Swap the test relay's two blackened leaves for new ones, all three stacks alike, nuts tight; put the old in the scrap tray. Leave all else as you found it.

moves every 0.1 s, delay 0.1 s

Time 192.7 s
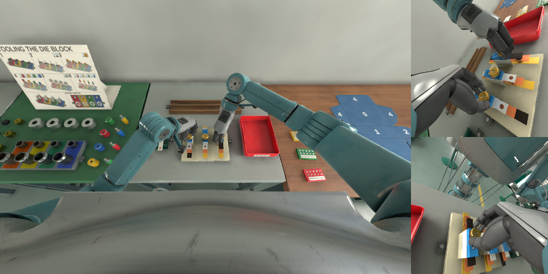C562 R515632321500600500446500416028t516522625i524565625m506565625e575579295 L483631323501600500446501416028t513479625i524436626m506435625e422607254 E500562

R482500492 L518500508m500498500
R486500484t500507499m500501500 L513500515t501494498
R496501480t503508499 L504500519t499492498
R506501481t505508499 L494500518t497493499
R515500488t506505499 L484500513t494495499
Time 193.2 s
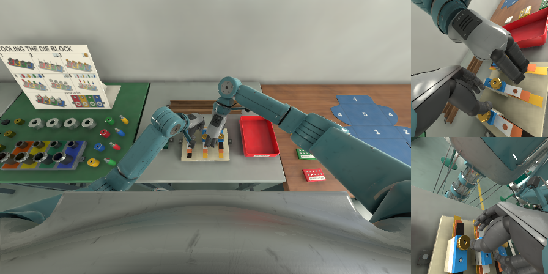C562 R509632316500600500447500415030t511523624i524569625m506568625e573581294 L489631327501600500446501416031t520478624i524432625m506432625e428607258 E500562

R519500497t506501500 L480500505t493500500
R517500507t503498500 L482501493
R512500514t501497501 L487501485t496506501
R503500518t499495501 L497501481t499507502
R493500518t497494502 L507502482t501508502
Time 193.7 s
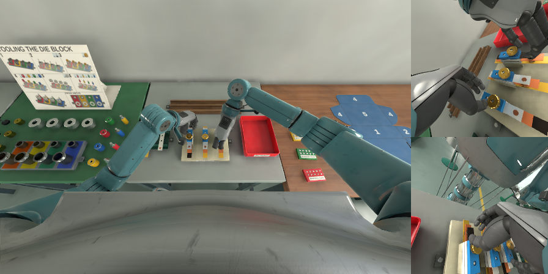C562 R517632316500600500446500416024t519529623i524569625m506568625e579580293 L481631327500600501446501416024t510472622i524432625m506432625e421606255 E500562

R485500512t495494501 L515502487t504506502
R479500504t492497500 L520502495t507502501
R480501493t493503499 L519501506t508498500
R485500485t496507499 L514500515t506494500
R496500481t499508499 L504500519t502492499
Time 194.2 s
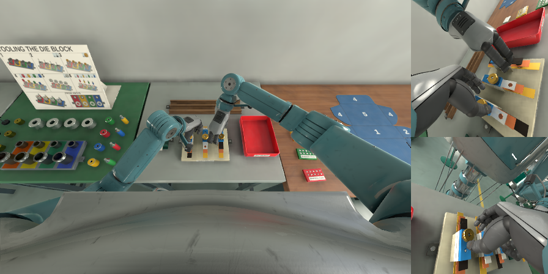C562 R511631320500600500446500416036t513517624i524569625m506568625e573579296 L487631324500600500446500416038t515485625i524432625m506432625e426607256 E500562

R506501481t503508500 L494500519t499491499
R515501487t505506500 L485500513t495493499
R519501495t508502501 L480501506t492497499
R517501506t507498501 L482501494t492503500
R513501514t505496501 L486502485t493507501
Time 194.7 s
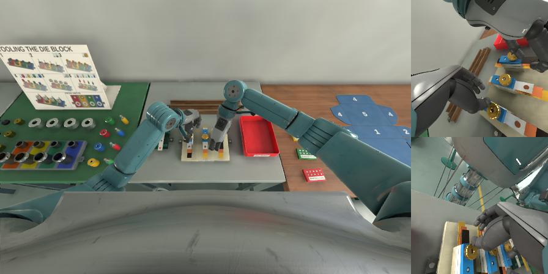C562 R514631313500600500446500416023t513531623i524569625m506568625e579582292 L484631331500600501446501416021t519469622i524432625m506432625e425606260 E500562

R503500519t502493501 L496501481t497510502
R495499519t499492501 L505502480t500511502
R495500515t495493501 L505503484t504508501
R499501510t492496500 L501502490t506504501
Rt494498500 L498501496t504500500i500499500
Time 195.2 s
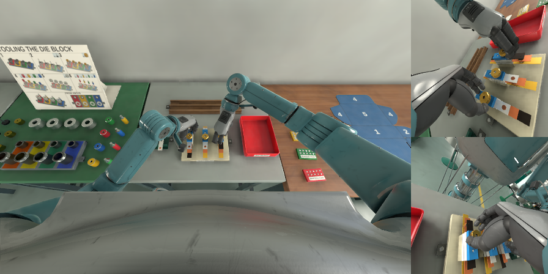C562 R516631321500600500446500416030t520523624i524569625m506568625e576579295 L482631323500600501446501416032t511479624i524432625m506432625e421607253 E500562

Rt498501500i500501500m500501500 Lt502497501i500498500m500499500
Lm501499500
Lt501497500
L501500500m501499500
R498499497m500501501 L502499503
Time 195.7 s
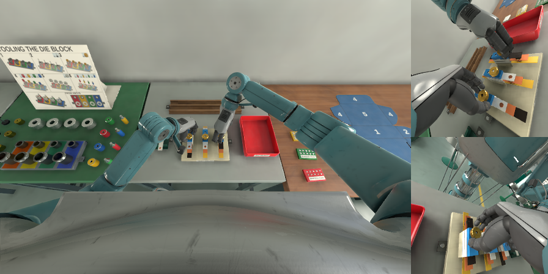C562 R516632322500600500446500416031t515523624i524570625m506569625e576579295 L481631322500600500446500416031t514477624i524430625m506431625e421607252 E500562

R495498495 L505499505
R489499497 L511499503
R483500498 L517499502
R482500492t499505500 L518499507t501495500
R486500485t500508499 L513499515t501493500
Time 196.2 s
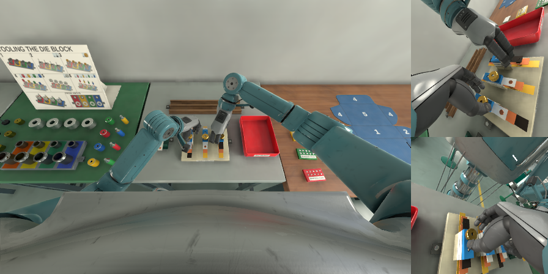C562 R512631321500600500446500416037t515518625i524570625m506570626e573579295 L486631323500600500446500416036t515481624i524430625m507430625e424607255 E500562

R497500481t502508499e509504495 L503500519t499493500
R507500481t504507499 L493500518t497494500
R515500488t504503500 L484500513
R519500497t505500501 L480500504500500500500t495500500
R518500507t504497501 L482501494t496503500
